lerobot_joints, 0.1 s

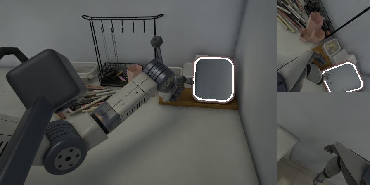R joints 106 7 -89 99 -111 91 -89, 437 75 257, 0 0 -100, 100 0 0, 96, tips 15 -12 123, 21 106 124, 4 106 125, -13 107 122, -28 104 102. L joints 29 25 42 69 -24 -65 141, 426 668 88, 73 57 -39, 66 -40 64, 29, tips 15 -25 124, 24 -69 125, 6 -69 125, -10 -40 66, -21 -39 60. Torso joints 508. Camera 408 93 474, -20 78 -59, 98 19 -7
{"right_j1.pos": 106.2, "right_j2.pos": 7.5, "right_j3.pos": -89.1, "right_j4.pos": 98.7, "right_j5.pos": -110.6, "right_j6.pos": 91.3, "right_j7.pos": -89.1, "right_grip.pos": 100, "right_thumb_x.pos": 14.9, "right_thumb_y.pos": -12.0, "right_thumb_z.pos": 123.1, "right_index_x.pos": 21.1, "right_index_y.pos": 105.6, "right_index_z.pos": 124.2, "right_middle_x.pos": 3.9, "right_middle_y.pos": 106.3, "right_middle_z.pos": 125.3, "right_ring_x.pos": -12.6, "right_ring_y.pos": 106.7, "right_ring_z.pos": 121.6, "right_little_x.pos": -28.2, "right_little_y.pos": 104.3, "right_little_z.pos": 102.2, "left_j1.pos": 29.0, "left_j2.pos": 25.4, "left_j3.pos": 42.5, "left_j4.pos": 68.6, "left_j5.pos": -23.6, "left_j6.pos": -64.8, "left_j7.pos": 140.8, "left_grip.pos": 31, "left_thumb_x.pos": 15.3, "left_thumb_y.pos": -24.6, "left_thumb_z.pos": 124.1, "left_index_x.pos": 23.7, "left_index_y.pos": -68.9, "left_index_z.pos": 125.1, "left_middle_x.pos": 6.2, "left_middle_y.pos": -69.0, "left_middle_z.pos": 124.9, "left_ring_x.pos": -9.6, "left_ring_y.pos": -40.2, "left_ring_z.pos": 65.9, "left_little_x.pos": -21.1, "left_little_y.pos": -39.0, "left_little_z.pos": 59.5, "t1.pos": 507.9}

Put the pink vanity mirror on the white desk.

{"right_j1.pos": 106.2, "right_j2.pos": 7.5, "right_j3.pos": -89.1, "right_j4.pos": 98.7, "right_j5.pos": -110.6, "right_j6.pos": 91.3, "right_j7.pos": -89.1, "right_grip.pos": 100, "right_thumb_x.pos": 14.9, "right_thumb_y.pos": -12.0, "right_thumb_z.pos": 123.1, "right_index_x.pos": 21.1, "right_index_y.pos": 105.6, "right_index_z.pos": 124.2, "right_middle_x.pos": 3.9, "right_middle_y.pos": 106.3, "right_middle_z.pos": 125.3, "right_ring_x.pos": -12.6, "right_ring_y.pos": 106.7, "right_ring_z.pos": 121.6, "right_little_x.pos": -28.2, "right_little_y.pos": 104.3, "right_little_z.pos": 102.2, "left_j1.pos": 29.4, "left_j2.pos": 26.3, "left_j3.pos": 42.7, "left_j4.pos": 65.2, "left_j5.pos": -23.3, "left_j6.pos": -61.9, "left_j7.pos": 141.2, "left_grip.pos": 31, "left_thumb_x.pos": 15.4, "left_thumb_y.pos": -24.3, "left_thumb_z.pos": 124.2, "left_index_x.pos": 23.6, "left_index_y.pos": -69.1, "left_index_z.pos": 125.1, "left_middle_x.pos": 6.2, "left_middle_y.pos": -69.2, "left_middle_z.pos": 125.0, "left_ring_x.pos": -9.6, "left_ring_y.pos": -40.2, "left_ring_z.pos": 66.6, "left_little_x.pos": -21.0, "left_little_y.pos": -38.9, "left_little_z.pos": 60.3, "t1.pos": 507.9}
